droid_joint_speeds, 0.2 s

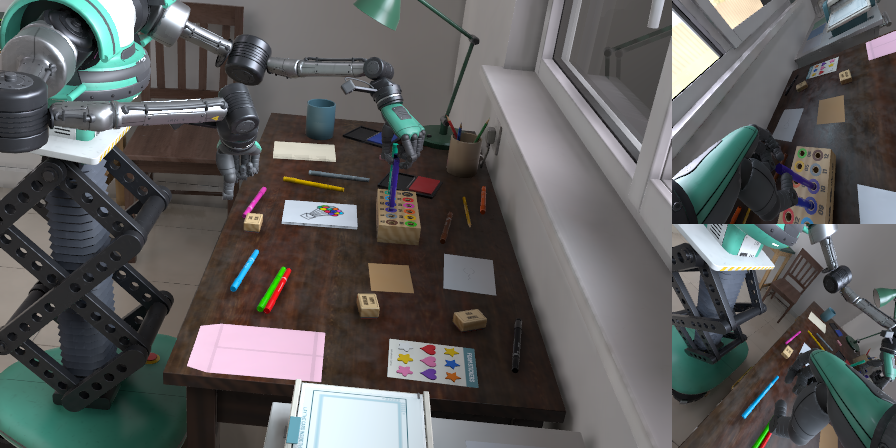R joints 55 85 -53 119 120 -75 -73, 350 -259 199, 0 0 -100, -17 99 0, 14, tips 18 26 107, 17 67 108, 7 43 74, -10 40 66, -22 39 59. L joints 65 17 -43 57 66 -64 -30, 665 74 147, 2 -8 -100, -64 76 -7, 10, tips 18 -30 107, 17 -65 108, 6 -43 74, -10 -40 65, -22 -40 59. Torso joints 260. Base. Camera 570 -1510 780, -2 90 -44, 100 6 8

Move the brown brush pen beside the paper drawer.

[0.00, 0.00, 0.00, 0.00, 0.00, 0.00, 0.00, 0.85, 0.000, 0.000, 0.000, 0.000, 0.000, 0.000, 0.000, 0.000, 0.000, 0.000, 0.000, 0.000, 0.000, 0.000, 0.000, 0.10, 0.03, 0.03, 0.11, -0.01, -0.15, 0.12, 0.90, 0.000, 0.000, 0.000, 0.000, 0.000, 0.000, 0.000, 0.000, 0.000, 0.000, 0.000, 0.000, 0.000, 0.000, 0.000, 0.000, 0.000, 0.000, 0.00]
